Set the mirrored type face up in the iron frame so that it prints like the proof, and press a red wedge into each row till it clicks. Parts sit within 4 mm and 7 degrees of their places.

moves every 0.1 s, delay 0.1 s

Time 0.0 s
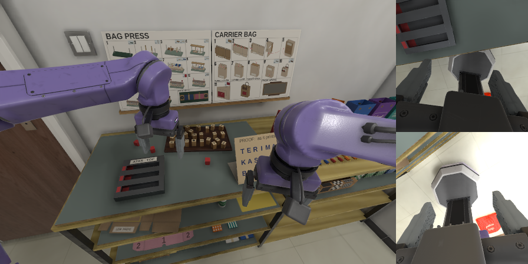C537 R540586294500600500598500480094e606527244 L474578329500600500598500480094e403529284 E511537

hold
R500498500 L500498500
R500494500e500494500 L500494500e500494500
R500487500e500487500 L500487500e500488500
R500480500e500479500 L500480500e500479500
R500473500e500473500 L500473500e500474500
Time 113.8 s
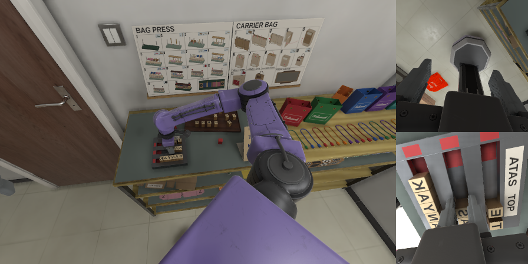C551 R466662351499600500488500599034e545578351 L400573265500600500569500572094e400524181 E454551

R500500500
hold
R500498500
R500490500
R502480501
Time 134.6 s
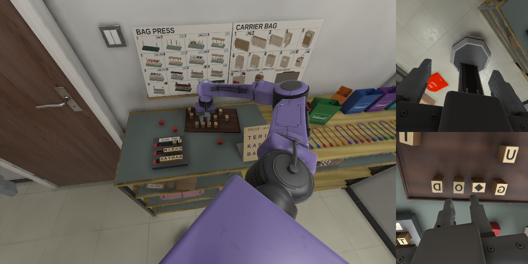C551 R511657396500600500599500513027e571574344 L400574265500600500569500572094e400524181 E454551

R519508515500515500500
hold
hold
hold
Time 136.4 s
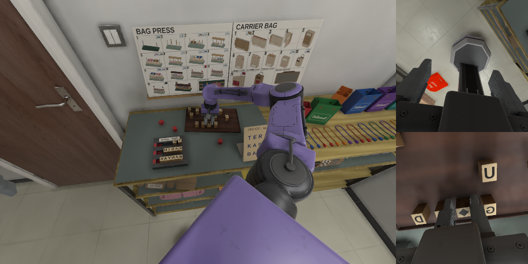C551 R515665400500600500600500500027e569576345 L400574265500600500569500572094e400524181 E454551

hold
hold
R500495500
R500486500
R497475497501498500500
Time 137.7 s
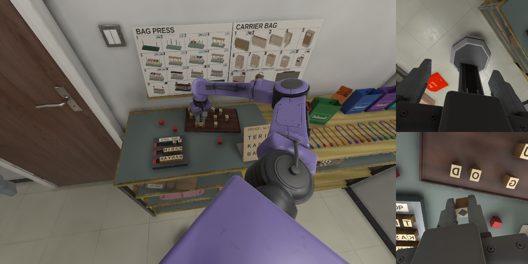C551 R498649386500600500589499546021e567573345 L400573265500600500569500572094e400524181 E454551

R441498454500456500500
R440499454500456501500
R440499454500457501500
R441500454500457501500e456500510
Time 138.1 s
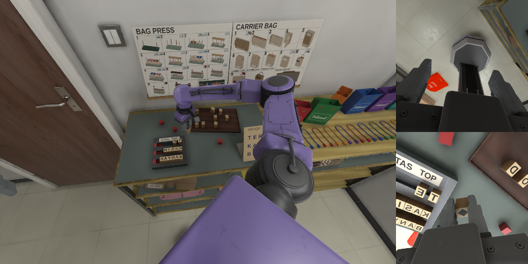C551 R480649372500600500559499581021e556572349 L400574265500600500569500572094e400524181 E454551

R442501454500457500500e453501508
R446505456500459500500e453505506
R450508460500462500500e454506504
R458512465499467500500e460507501
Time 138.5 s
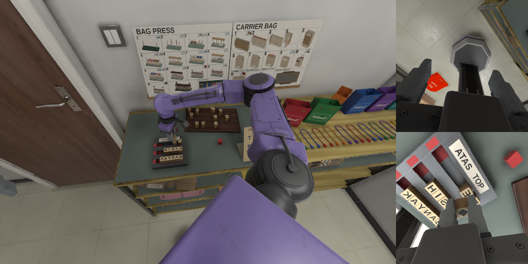C551 R463649359500600501519499598021e542573351 L400574265500600500569500572094e400524181 E454551

R466513471499473501500e466509500 Le499501500
R476511479499480501500
R486508487500488501500
hold
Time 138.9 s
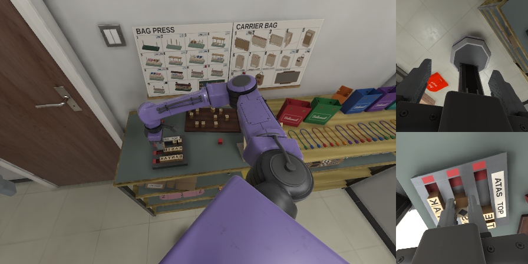C551 R453653350500600500491500600021e533575351 L400574265500600500569500572094e400524181 E454551

hold
hold
R500500500
hold
R500502500
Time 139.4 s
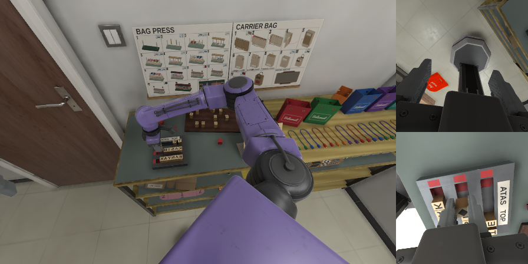C551 R452654350500600500487500599021e533575351 L400574265500600500569500572094e400524181 E454551

R500507500
R500512500
R500515500
R499515500
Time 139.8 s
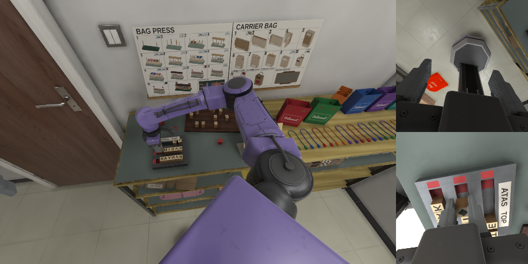C551 R452656350500600500487500599021e532576351 L400574265500600500569500572094e400524181 E454551

R499514500
R500512500
R500511500
R501509500
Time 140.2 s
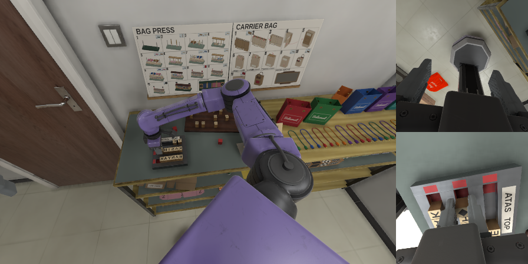C551 R452660350500600500487500599021e531578351 L400574265500600500569500572094e400524181 E454551

R503508500
R504505500
R504503500
R503502500
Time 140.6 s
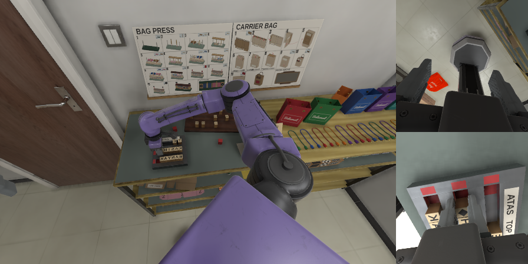C551 R452662350500600500487500599021e532578351 L400574265500600500569500572094e400524181 E454551

hold
hold
R500501500
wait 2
R500501500500500500510
R500501500500500500506
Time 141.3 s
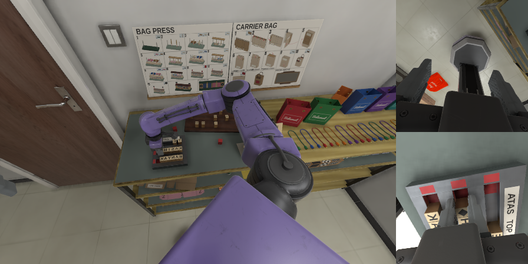C551 R453663350500600500487500599021e532579351 L400574265500600500569500572094e400524181 E454551

hold
hold
R500498500
R500490500e503499500
